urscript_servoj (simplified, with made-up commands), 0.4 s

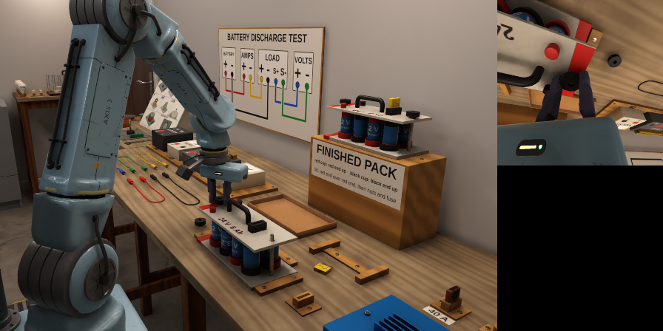R joints -35 14 -8 121 -11 52 -20, 407 183 101, 0 0 -100, -52 85 0, 26. Torso joints 451. Camera -21 -648 467, 51 81 -29, 85 -53 0
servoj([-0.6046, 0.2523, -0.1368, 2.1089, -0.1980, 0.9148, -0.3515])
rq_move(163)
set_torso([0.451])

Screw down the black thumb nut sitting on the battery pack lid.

servoj([-0.7635, 0.2868, -0.3404, 2.0758, -0.1159, 0.9256, 0.4276])
rq_move(184)
